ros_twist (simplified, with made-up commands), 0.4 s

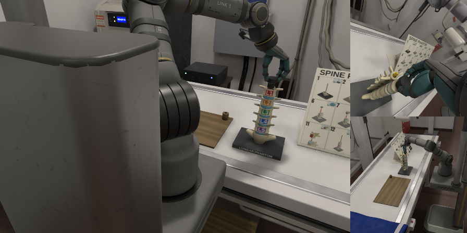R 514 -133 270, 0 1 -100, 58 -82 -1, 24, tips 14 21 104, 21 58 106, 5 58 105. Base. Camera -280 -195 515, 78 41 -47, 47 -88 1

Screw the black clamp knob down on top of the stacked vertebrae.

twist: {linear: {x: 0.001, y: 0.001, z: -0.001}, angular: {x: 0.01, y: -0.01, z: -2.09}}
gripper: {position: 0.010}
thumb: {thumb_x: -0.002, thumb_y: -0.001, thumb_z: 0.000}
index: {index_x: 0.000, index_y: 0.004, index_z: -0.001}
middle: {middle_x: 0.000, middle_y: 0.004, middle_z: 0.001}
cmd_vel: {linear: {x: 0.000, y: 0.000}, angular: {z: 0.000}}
